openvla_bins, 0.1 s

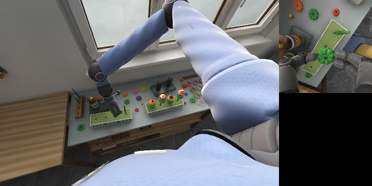R -188 118 825, -1 57 82, 64 63 -44, 46, tips 0 -35 159, 15 33 160, -15 34 160. Base. Head -15 55. Camera 1652, 0 -57 -82

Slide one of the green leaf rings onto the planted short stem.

128 130 129 128 128 128 72 128 128 128 128 128 128 128 128 128 128 128 128 128 128
